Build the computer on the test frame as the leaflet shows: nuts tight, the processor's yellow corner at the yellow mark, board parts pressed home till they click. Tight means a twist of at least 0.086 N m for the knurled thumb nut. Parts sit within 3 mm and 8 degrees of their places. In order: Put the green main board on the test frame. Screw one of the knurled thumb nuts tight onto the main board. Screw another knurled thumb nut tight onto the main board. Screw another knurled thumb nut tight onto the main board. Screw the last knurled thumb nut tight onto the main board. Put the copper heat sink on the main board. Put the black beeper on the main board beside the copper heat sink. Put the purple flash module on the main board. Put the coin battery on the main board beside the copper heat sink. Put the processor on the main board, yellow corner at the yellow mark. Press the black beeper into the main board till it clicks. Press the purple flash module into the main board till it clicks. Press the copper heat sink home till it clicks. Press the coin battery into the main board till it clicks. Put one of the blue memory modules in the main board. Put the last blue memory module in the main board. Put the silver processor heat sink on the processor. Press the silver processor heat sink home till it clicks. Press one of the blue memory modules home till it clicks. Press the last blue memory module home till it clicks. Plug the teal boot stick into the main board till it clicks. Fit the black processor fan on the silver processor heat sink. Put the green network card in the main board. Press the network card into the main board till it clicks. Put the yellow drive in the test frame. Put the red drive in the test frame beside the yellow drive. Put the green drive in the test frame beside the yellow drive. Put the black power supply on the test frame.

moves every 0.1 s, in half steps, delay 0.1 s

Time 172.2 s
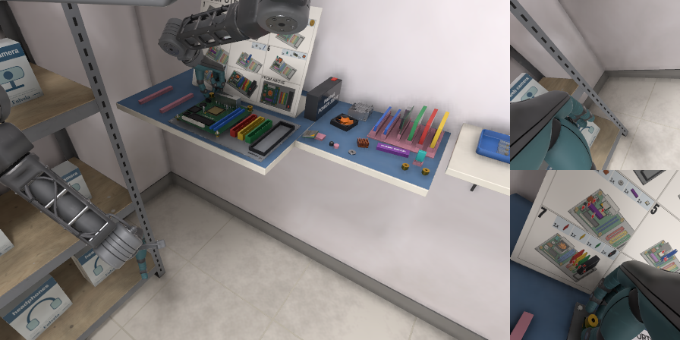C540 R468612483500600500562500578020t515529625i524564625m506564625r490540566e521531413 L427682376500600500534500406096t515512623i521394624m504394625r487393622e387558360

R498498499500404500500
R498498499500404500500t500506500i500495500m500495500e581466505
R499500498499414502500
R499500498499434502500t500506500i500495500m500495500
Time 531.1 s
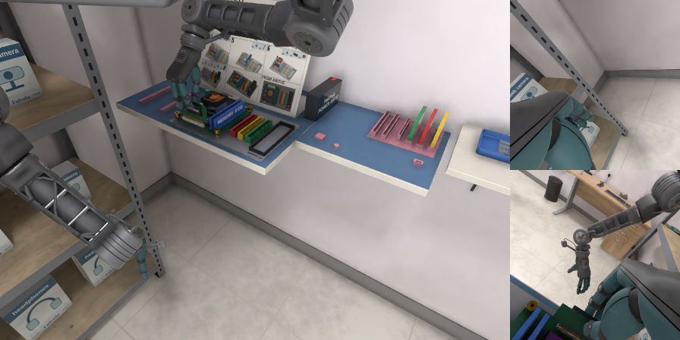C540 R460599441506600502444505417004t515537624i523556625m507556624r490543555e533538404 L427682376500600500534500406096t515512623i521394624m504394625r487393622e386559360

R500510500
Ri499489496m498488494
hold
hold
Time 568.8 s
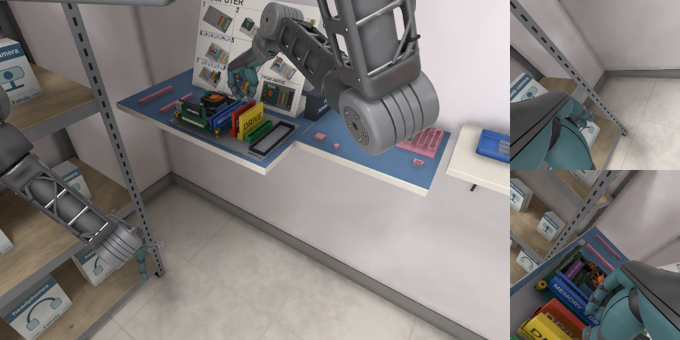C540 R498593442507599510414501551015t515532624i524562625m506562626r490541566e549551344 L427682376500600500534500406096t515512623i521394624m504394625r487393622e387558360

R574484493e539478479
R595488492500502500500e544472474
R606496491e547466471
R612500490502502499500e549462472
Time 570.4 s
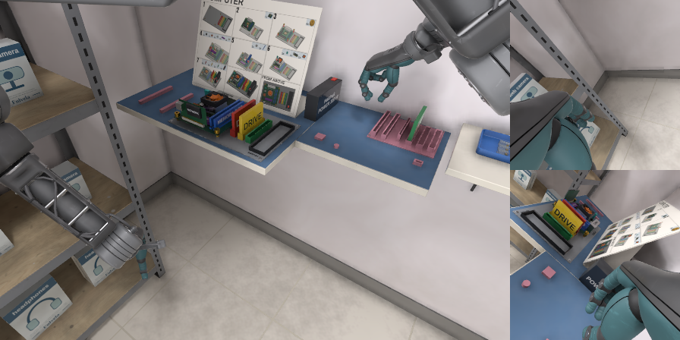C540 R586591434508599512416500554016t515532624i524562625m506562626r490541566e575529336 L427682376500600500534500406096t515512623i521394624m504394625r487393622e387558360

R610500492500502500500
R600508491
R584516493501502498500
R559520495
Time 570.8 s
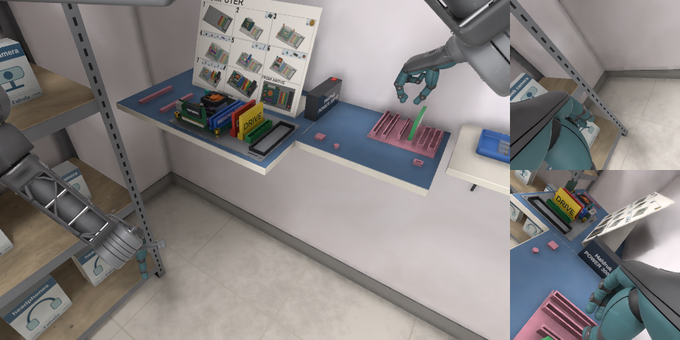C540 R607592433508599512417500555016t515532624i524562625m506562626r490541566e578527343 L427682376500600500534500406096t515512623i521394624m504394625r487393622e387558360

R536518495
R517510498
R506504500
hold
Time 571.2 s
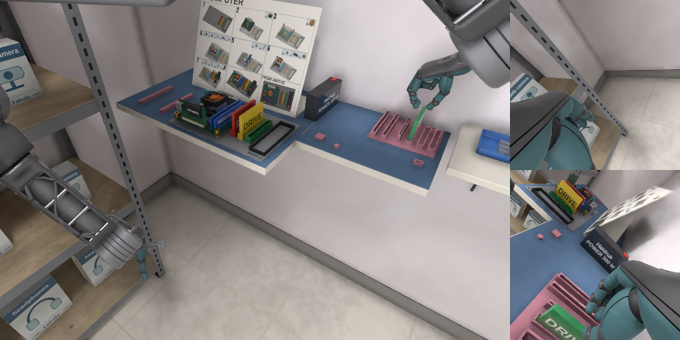C540 R612594432508599512417500556016t515532624i524562625m506562626r490541566e579527347 L427682376500600500534500406096t515512623i521394624m504394625r487393622e387558360

hold
R501514498500502500500
R503526497
R501532496500502500500
R501528498
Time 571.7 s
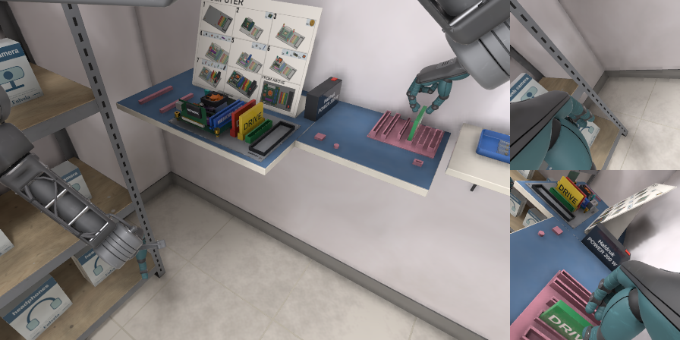C540 R613598432509599512418500557016t515532624i524562625m506562626r490541566e578528348 L427682376500600500534500406096t515512623i521394624m504394625r487393622e387558360

R501520498
hold
hold
Rt500505500i500496500m500494500
hold
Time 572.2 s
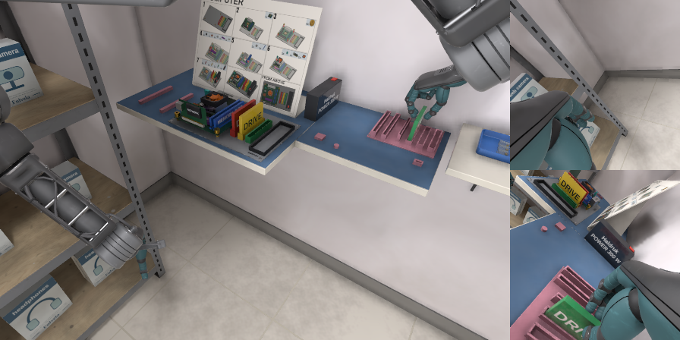C540 R613601431509599512418500557015t515532624i524562625m506562626r490541566e577529348 L427682376500600500534500406096t515512623i521394624m504394625r487393622e387558360

Ri500495500
Rt501504499i500498500m500497499
Rt503523491i498490496m499489494r500500498
Rt505538479i497482491m498481488r500500497
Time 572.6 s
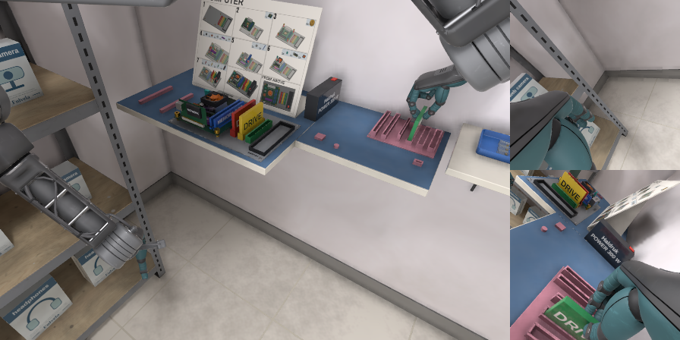C540 R613601431509599512418500557007t515536624i524558625m507557626r490541566e577529348 L427682376500600500534500406096t515512623i521394624m504394625r487393622e387558360

Rt505539477i496481490m498480487
Rt505538478i496481491m498480488r500500497
R499496502t505536480r500500497
R499486502t506537478i501480491m498479488
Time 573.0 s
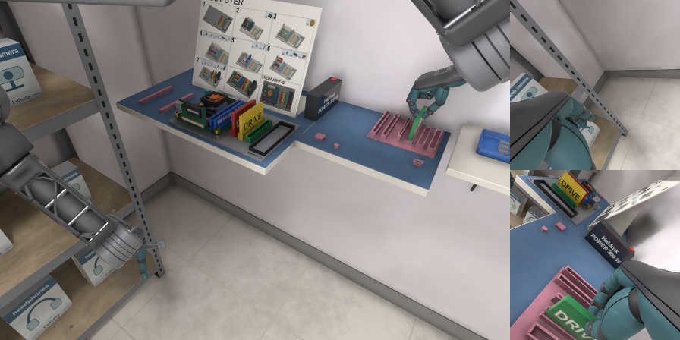C540 R613601431509599512418500557003t515539623i520557624m506557625r490541562e577529348 L427682376500600500534500406096t515512623i521394624m504394625r487393622e387558360

R502474501t505536480i499481492m499480489r500501497
R502466501t505533482i500483493m499481490
R500464500t505532483m499482490r500501497
R500476500t503529486i497486494m500483491
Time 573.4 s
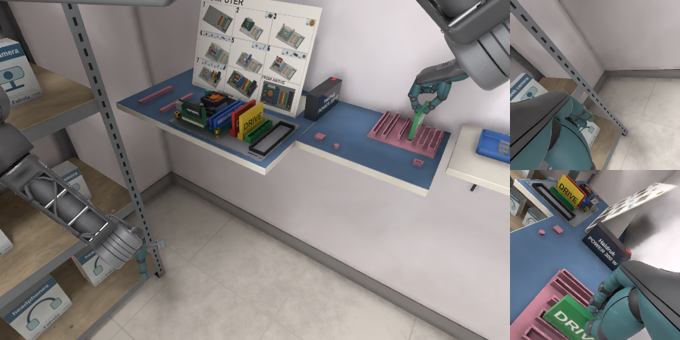C540 R613596432509599512418500557003t515538623i524557625m505556625r490542558e579527346 L427682376500600500534500406096t515512623i521394624m504394625r487393622e387558360

Rt502525488i497488495m501486492r500501498
Rt501522490i497489495m500487493
R500500500t501520492i498490496m499488494r500501499
R498498499t500518493i498491497m498489495
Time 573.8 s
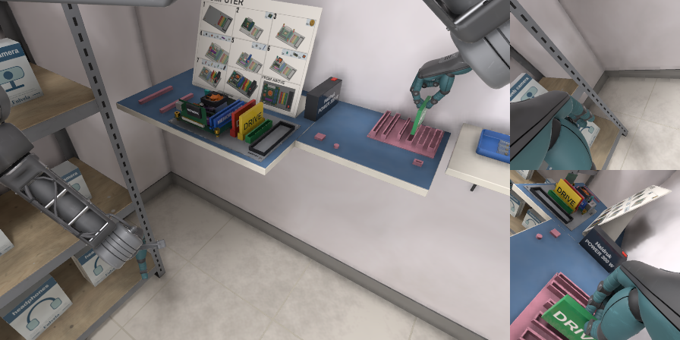C540 R613594432509599512418500557004t516538623i523557625m507556625r490543556e579527346 L427682376500600500534500406096t515512623i521394624m504394625r487393622e387558360

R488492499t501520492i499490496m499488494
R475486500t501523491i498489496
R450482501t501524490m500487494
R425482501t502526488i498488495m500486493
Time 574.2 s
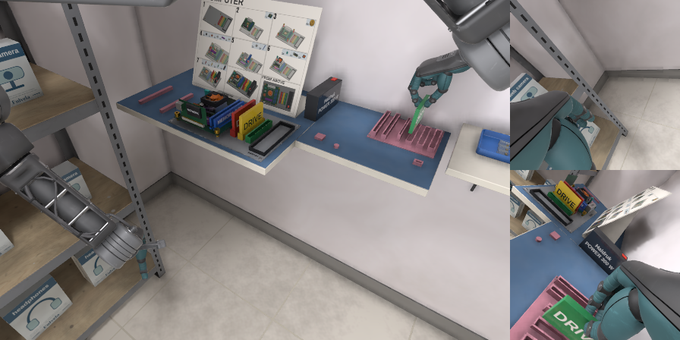C540 R609592432509599512418500557004t515538624i523557625m505556625r490543556e578527342 L427682376500600500534500406096t515512623i521394624m504394625r487393622e387558360

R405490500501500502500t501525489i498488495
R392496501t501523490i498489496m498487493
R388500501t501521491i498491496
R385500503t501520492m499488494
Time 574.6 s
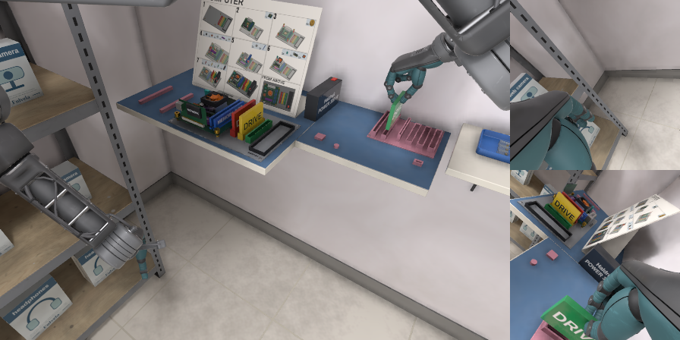C540 R589590432508599513418499557003t515538624i524557625m506556625r490543556e574529332 L427682376500600500534500406096t515512623i521394624m504394625r487393622e387558360

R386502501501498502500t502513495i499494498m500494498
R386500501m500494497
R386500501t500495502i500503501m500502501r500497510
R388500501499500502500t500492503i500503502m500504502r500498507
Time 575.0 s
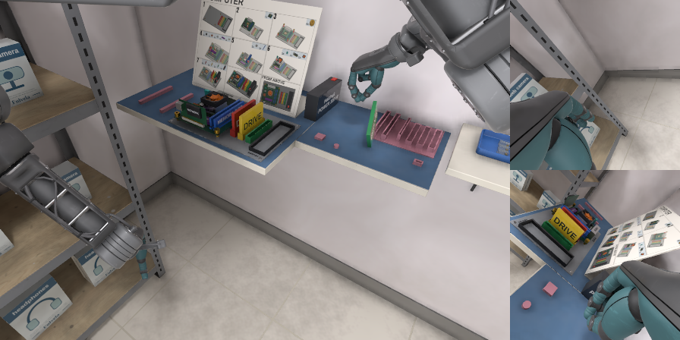C540 R565590432508599513417499556000t515546622i523553624m506552624r490543556e569532327 L427682376500600500534500406096t515512623i521394624m504394625r487393622e387558360

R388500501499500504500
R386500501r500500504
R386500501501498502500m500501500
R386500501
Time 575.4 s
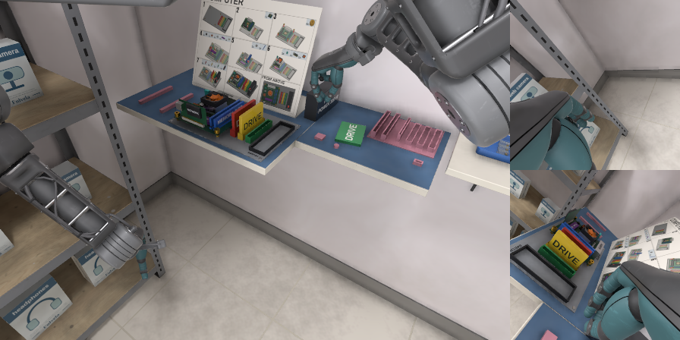C540 R541590432506599513417498556002t515539624i523556626m506555626r490540565e565536326 L427682376500600500534500406096t515512623i521394624m504394625r487393622e387558360

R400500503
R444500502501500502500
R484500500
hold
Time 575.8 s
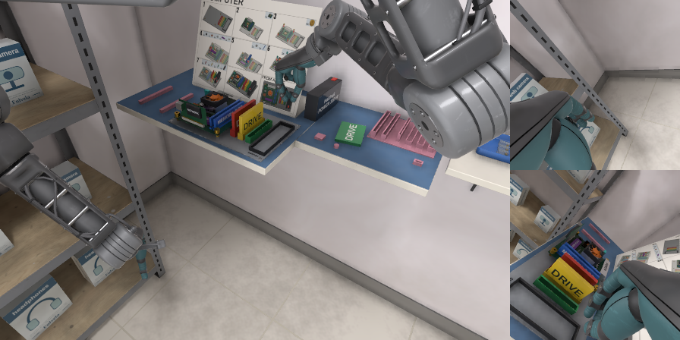C540 R525590433505599514417496556003t515538624i523556626m506556625r490540566e561539327 L427682376499600500534500406096t515512623i521394624m504394625r487393622e387558360

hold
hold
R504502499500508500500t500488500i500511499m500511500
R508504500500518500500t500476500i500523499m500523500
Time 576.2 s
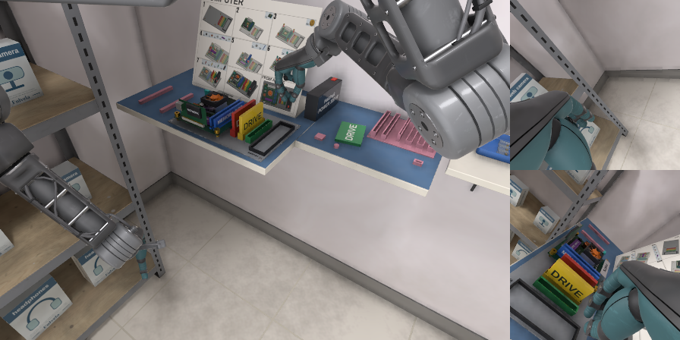C540 R525590433505599514417496556003t515538624i523556626m506556625r490540566e561539327 L427682376500600500534500406096t515512623i521394624m504394625r487393622e387558360

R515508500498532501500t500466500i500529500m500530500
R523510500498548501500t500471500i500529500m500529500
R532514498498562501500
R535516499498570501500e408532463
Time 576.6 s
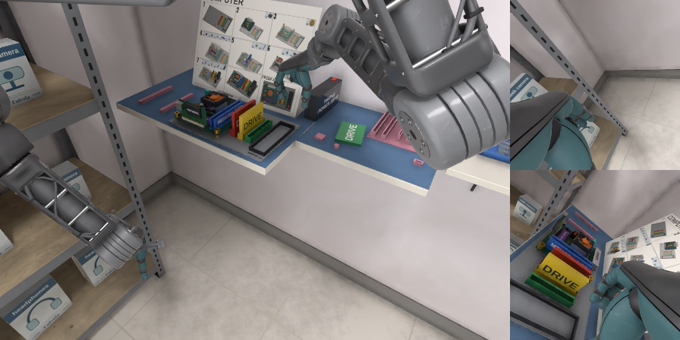C540 R529591433507599511436496576071t515504625i523590626m507590626r490540566e552542321 L427682376500600500534500406096t515512623i521394624m504394625r487393622e387558360

R537518500498574501500e391538473
R537518500498574501500e384536484
R537518500498574501500e400528494
R537518500498574501500e432516501
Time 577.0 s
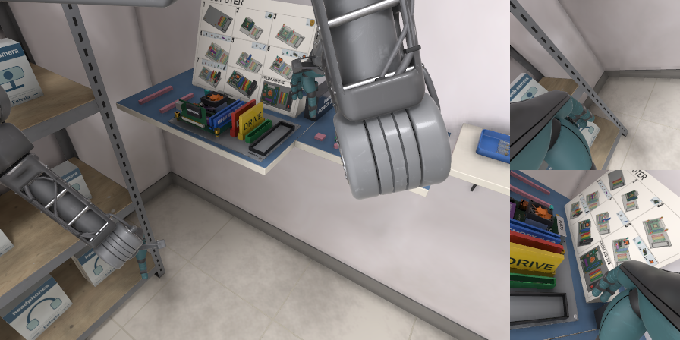C540 R537595432509599504483497598080t515499625i523595625m507595625r490540566e530549317 L427682376500600500534500406096t515512623i521394624m504394625r487393622e387558360

R539518500499574502500e459512508
R539516500499574502500e472512513
R537516500501574502500e480512520
R537516501501574502500e489512526
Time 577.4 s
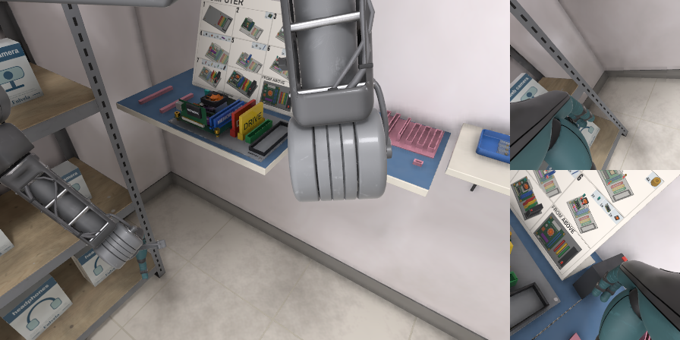C540 R545599432507600499535499593080t515499625i523595625m507595625r490540566e524552320 L427682376500600500534500406096t515512623i521394624m504394625r487393622e387558360

R539518500501574502500e500514533
R539516500501574502500e508514539
R539516500501576502500e517514544
R539516500502576501500e524512550
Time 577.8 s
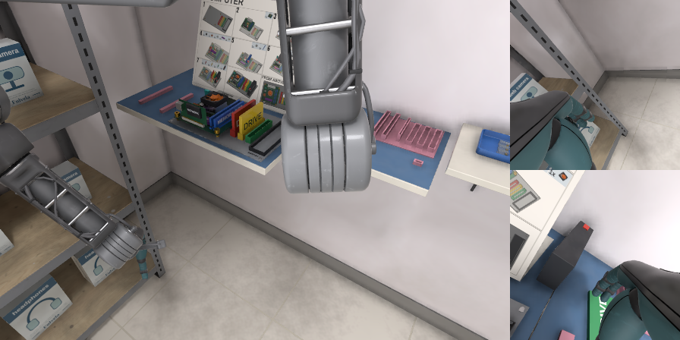C540 R553603432504600497578499562080t515499625i523595625m507595625r490540566e525555327 L427682376500600500534500406096t515512623i521394624m504394625r487393622e387558360

R539516500502574501500e529510553
R538516498504574501500e521510555
R540516498504574501500e515510560
R537518500504572501500e511508561
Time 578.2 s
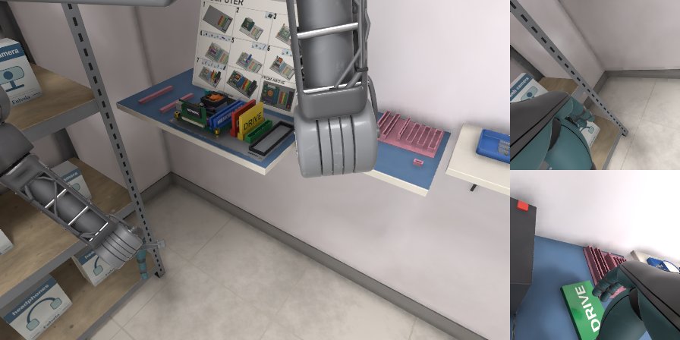C540 R561606431501600498599499513080t515499625i523595625m507595625r490540566e529557339 L427682376500600500534500406096t515512623i521394624m504394625r487393622e387559360

R533516498502566501500e509504558
R530512497502558501500e499504551
R521508499502542501500e496504538
R510506501500526500500e502502523
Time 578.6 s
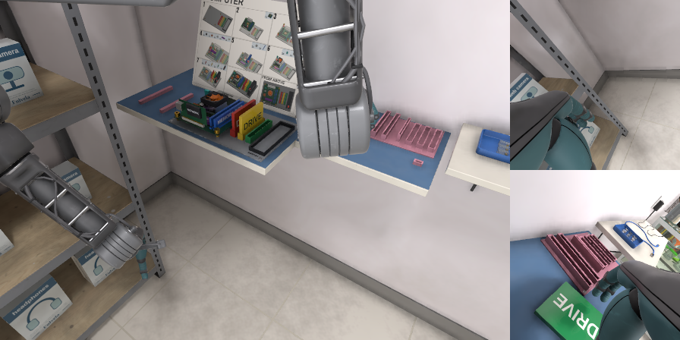C540 R568609431500600500595500468080t515499625i523595625m507595625r490540566e530558349 L427682376500600500534500406096t515512623i521394624m504394625r487393622e387558360

R506504500
hold
hold
hold
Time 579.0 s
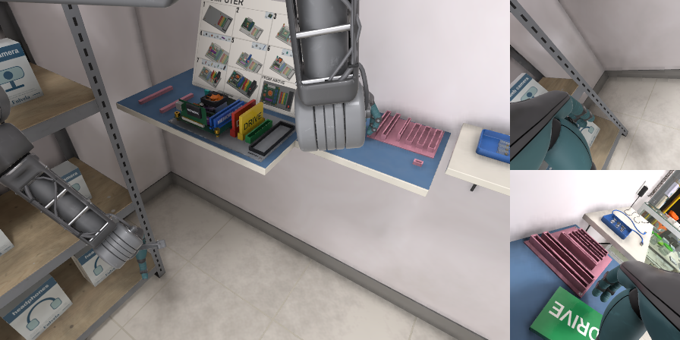C540 R569610431499600499592500461080t515499625i523595625m507595625r490540566e531558351 L427682376500600500534500406096t515512623i521394624m504394625r487393622e387559360

R500512500502500499500
R501526502
R499532502
R499528502
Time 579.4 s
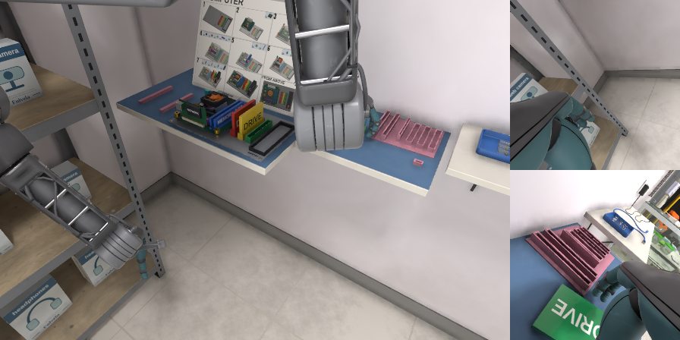C540 R569614431500600500592500461080t515499625i523595625m507595625r490540566e530558351 L427682376500600500534500406096t515512623i521394624m504394625r487393622e387559360

R500516500
hold
hold
Rt500504500i500495500m500495500
hold
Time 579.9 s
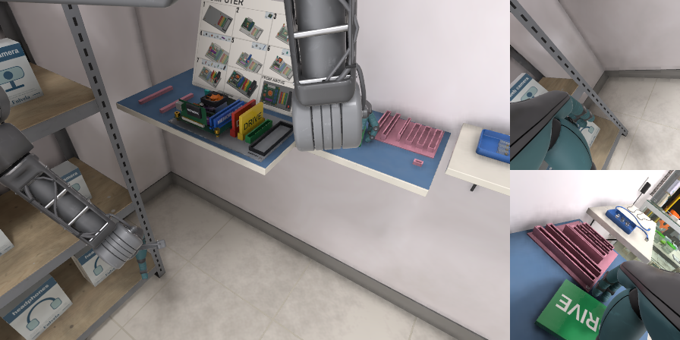C540 R569616432500600500592500461080t515499625i523594625m507595625r490540566e530558351 L427682376500600500534500406096t515512623i521394624m504394625r487393622e387559360

Ri500495500m500495500
Rt500503500i500495500m500495500
Rt500503500i500495500m500495500
Rt500503500i500495500m500495500
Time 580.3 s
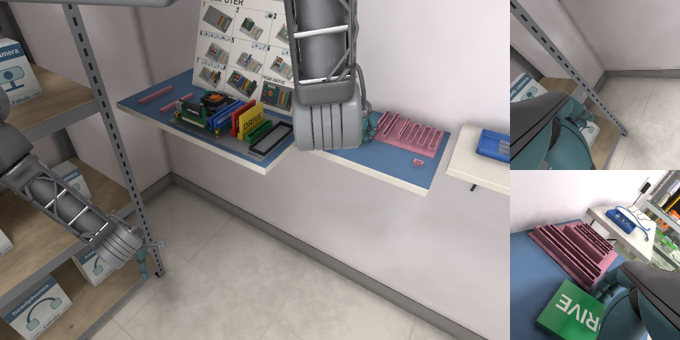C540 R569616431500600500592500461069t515504625i523588625m506588625r490540566e530558351 L427682376500600500534500406096t515512623i521394624m504394625r487393622e387559360

Rt500499500i501500500m500499500
Rt500507500i500497500m500498499r500500499
Rt500514500i500494500m500495499r500500497
Rt500519499i499492500m500492499
Ri499492500r500500497
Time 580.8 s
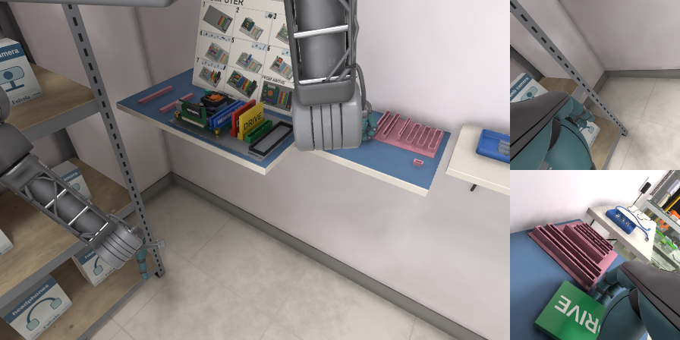C540 R569616431500600500592500461066t515505625i524586625m507586625r490540565e530558351 L427682376500600500534500406096t515512623i521394624m504394625r487393622e387559360

R500500500t501518499i499490500m500490499r500500497
R500494500
R500482500r500500497
R500470500r500501497
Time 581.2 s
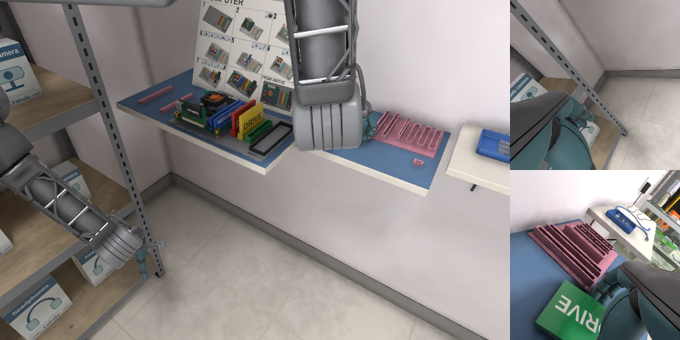C540 R569615431500600500592500461065t515506625i523586626m507586625r490540561e530558351 L427682376500600500534500406096t515512623i521394624m504394625r487393622e387559360

R502464501
R502470501r500501497
R500484500
hold
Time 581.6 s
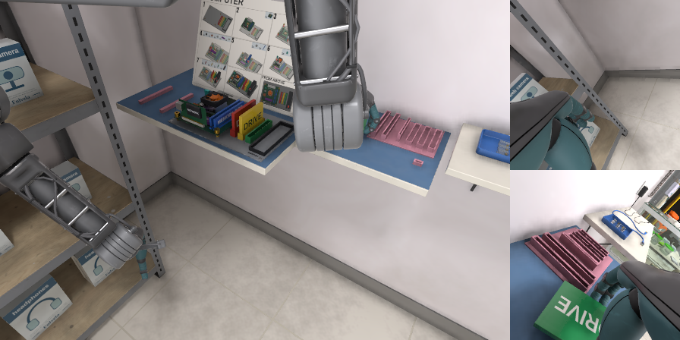C540 R569609432500600501592500461065t515506625i523586626m507586625r490542558e530558351 L427682376500600500534500406096t515512623i521394624m504394625r487393622e387559360

Rr500501499
hold
R498494499500498500500
R494488498500490500500
R486484498500476500500
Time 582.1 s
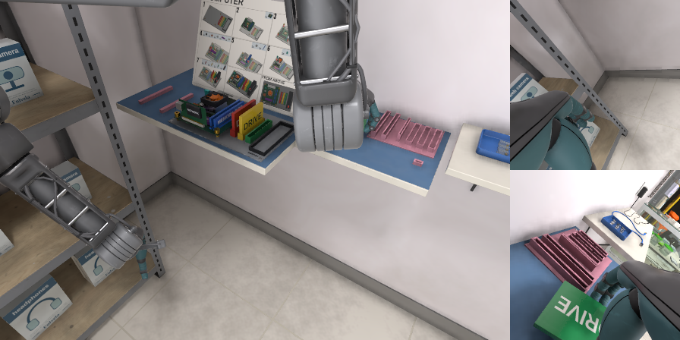C540 R569608431500600500593500462065t515506625i523586626m507586625r490543556e530558350 L427682376500600500534500406096t515512623i521394624m504394625r487393622e387559360

R476482496500460500500e524490455
R466484495500444500500e535484439
R460492494502434501500e539478430
R456498493501428502500e544474429
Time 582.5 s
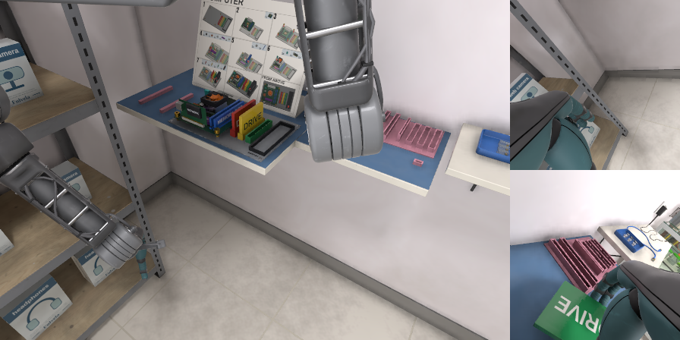C540 R563605431500600500600500494065t515506625i523586626m507586625r490543556e536555338 L427682376500600500534500406096t515512623i521394624m504394625r487393622e387558360

R456500493501426502500e550466435
R456500495502426501500e557460443
R456498495502428501500e563456450
R456498495499428502500e566452462
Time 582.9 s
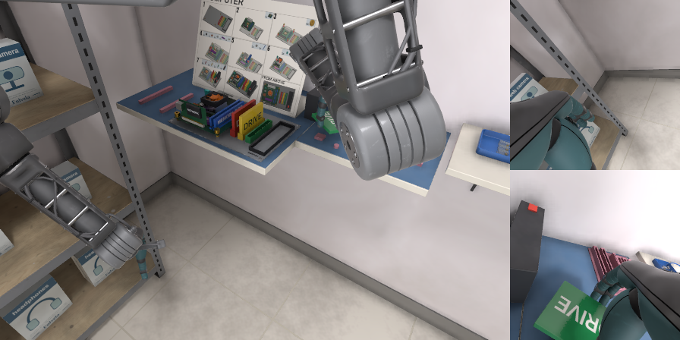C540 R554605429500600501589500545065t515506625i524586626m507586625r490543556e548547326 L427682376500600500534500406096t515512623i521394624m504394625r487393622e387558360

R458498495499426502500t502518499m499491499r500501499e570446471
R458500495501426502500e573442482
R456500493501428502500e576440495
R456498495499428502500
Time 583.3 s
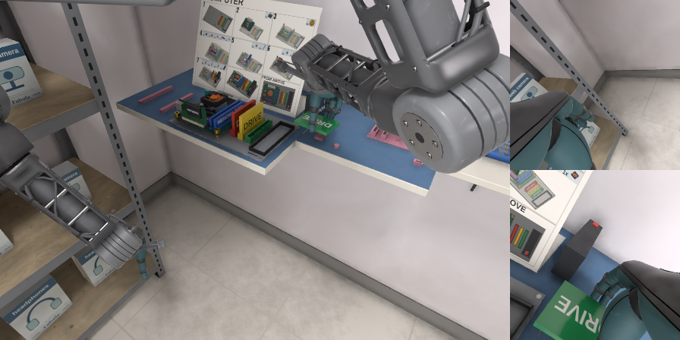C540 R544605428499600500554501584065t516506625i523586626m506586625r490543556e563536322 L427682376500600500534500406096t515512623i521394624m504394625r487393622e387558360

R458498495499426502500
R457498497499426502500
R457500497499426502500
R455500497499426504500
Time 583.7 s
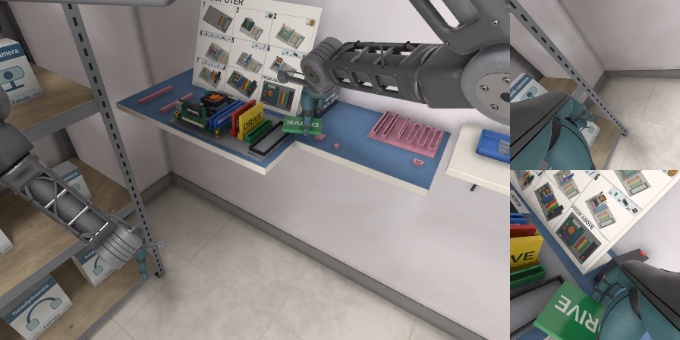C540 R535605426498600499504501600065t516506625i523586626m506586625r490544555e577523329 L427682376500600500534500406096t515512623i521394624m504394625r487393622e387558360

R457500497499428504500
R459498498499428502500
R459498498499428502500
R461504498499432502500t500518499m500491499
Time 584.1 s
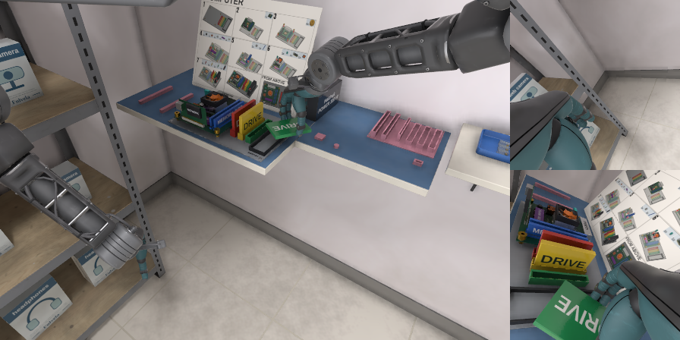C540 R525605425498600497453502588065t516506625i523586626m506586625r490544555e587514343 L427682376500600500534500406096t515512623i521394624m504394625r487393622e387558360

R465512499499438502500
R469518498500450500500
R480520499500466500500
R490516499498480499500
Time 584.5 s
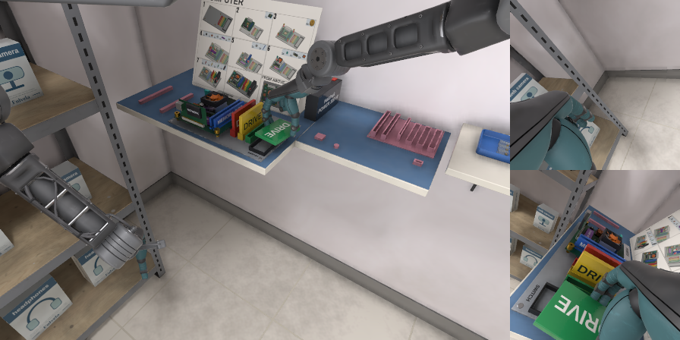C540 R518608424499600497422501562065t516506625i523586626m506586625r490544555e587515351 L427682376500600500534500406096t515512623i521394624m504394625r487393622e387558360

R496508501
hold
hold
Rt499518499
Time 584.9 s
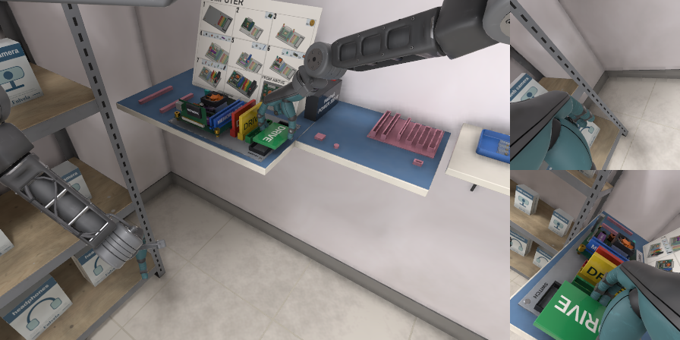C540 R517609424500600496418502558065t516506625i523586626m506586625r490544555e586516352 L427682376500600500534500406096t515512623i521394624m504394625r487393622e387558360

R502502501
R502508501502498501500
R501512498502496501500
R501512498
R500508500
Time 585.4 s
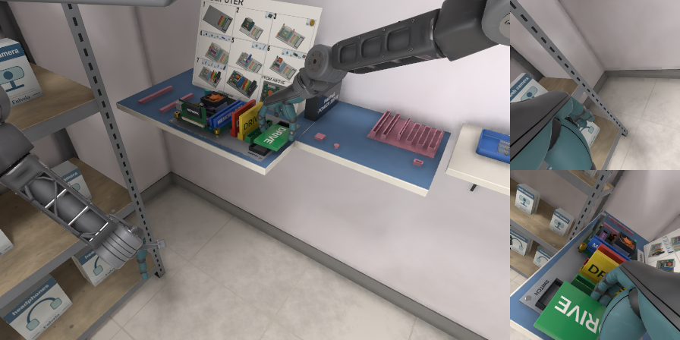C540 R518611424500600497417501556065t515506624i523586626m506586625r490544555e586517352 L427682376500600500534500406096t515512623i521394624m504394625r487393622e387558360

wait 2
Rt501514500i500493500m500493500
Rt500505500i500498500m500498500
Rt500499500i500501500m500501500
Rt500497500i500503500m500503500
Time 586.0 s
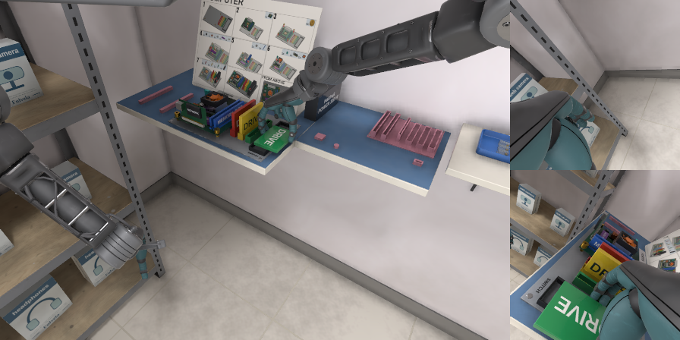C540 R518612424499600497417501556067t515504624i523586626m506586625r490544555e585517352 L427682376500600500534500406096t515512623i521394624m504394625r487393622e387558360

Rt500496500i500505500m500506500
Rt500495500i500507500m500509500r500498504
Rt500497500i500505500m500510500r500497506
Rt500499500m500506500r500498507
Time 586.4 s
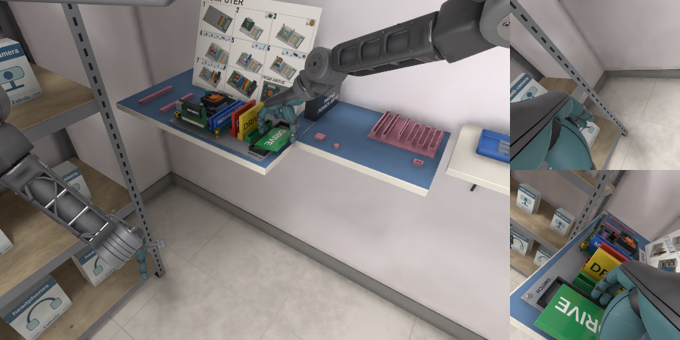C540 R518612424500600497417501556078t515499624i524592626m506591625r490542559e586517352 L427682376500600500534500406096t515512623i521394624m504394625r487393622e387558360

Rt500501500r500499506
Rm500505500r500500505
R498498501m500506500
R498490501
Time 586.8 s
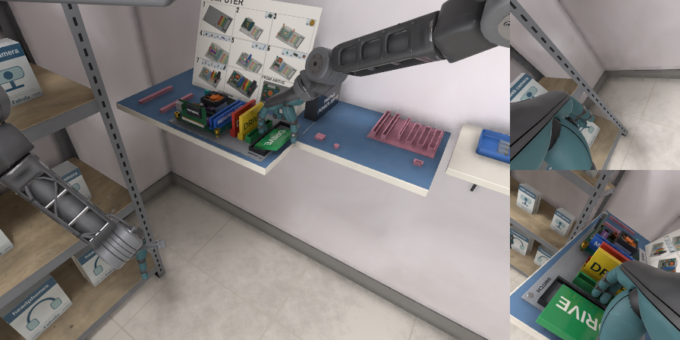C540 R518612423499600497417501556078t515500624i524593626m506592625r490541566e586517352 L427682376500600500534500406096t515512623i521394624m504394625r487393622e387558360

R498480501
R498470501m500505499
R499468502m500500499
R502478501m500497500
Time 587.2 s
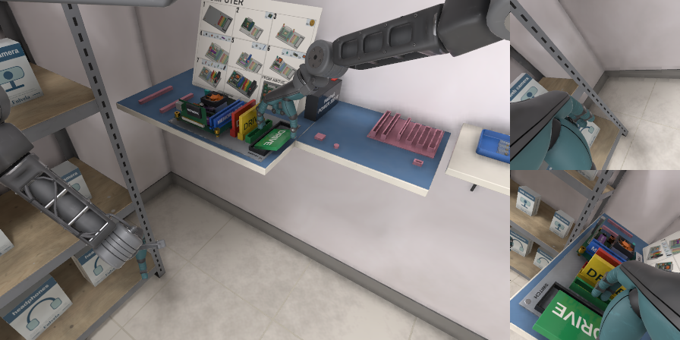C540 R518607424499600497417501556081t515500624i524593626m506597625r490541566e587514352 L427682376500600500534500406096t515512623i521394624m504394625r487393622e387558360

R500492500
hold
hold
R500492500498506499500t500506500i500495500m500494500
R501482498497516497500t500512500i500489500m500488500
